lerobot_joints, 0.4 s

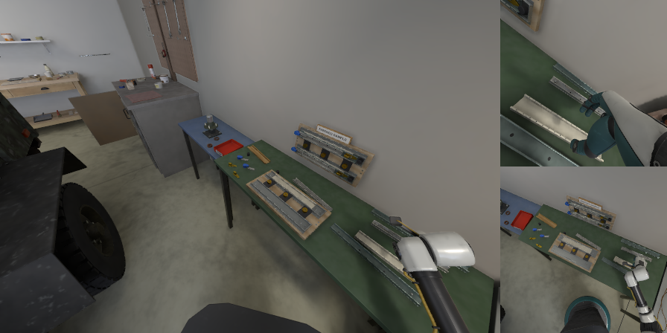R joints 2 37 104 10 -78 50, 438 -470 90, 0 0 -100, 75 -66 0, 53, tips 15 12 125, 24 81 125, 6 81 125, -10 40 66, -21 39 59. Torso joints 445. Base. Camera 74 12 698, 75 16 -64, 20 -98 0
{"j1.pos": 1.6, "j2.pos": 37.2, "j3.pos": 104.1, "j4.pos": 10.1, "j5.pos": -78.5, "j6.pos": 49.5, "grip.pos": 55, "thumb_x.pos": 14.9, "thumb_y.pos": 12.4, "thumb_z.pos": 124.7, "index_x.pos": 23.9, "index_y.pos": 80.6, "index_z.pos": 125.2, "middle_x.pos": 6.3, "middle_y.pos": 80.6, "middle_z.pos": 125.3, "ring_x.pos": -9.7, "ring_y.pos": 39.9, "ring_z.pos": 65.6, "little_x.pos": -21.4, "little_y.pos": 38.7, "little_z.pos": 59.3, "t1.pos": 444.7, "forward.pos": 0.0, "left.pos": 0.0, "turn_left.pos": 0.0}

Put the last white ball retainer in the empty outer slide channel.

{"j1.pos": 1.6, "j2.pos": 32.6, "j3.pos": 97.3, "j4.pos": 6.3, "j5.pos": -71.6, "j6.pos": 47.2, "grip.pos": 55, "thumb_x.pos": 15.0, "thumb_y.pos": 12.5, "thumb_z.pos": 124.7, "index_x.pos": 23.9, "index_y.pos": 80.7, "index_z.pos": 125.1, "middle_x.pos": 6.2, "middle_y.pos": 80.6, "middle_z.pos": 125.2, "ring_x.pos": -9.8, "ring_y.pos": 39.9, "ring_z.pos": 65.7, "little_x.pos": -21.3, "little_y.pos": 38.6, "little_z.pos": 59.3, "t1.pos": 444.7, "forward.pos": 0.2, "left.pos": 0.2, "turn_left.pos": 0.0}
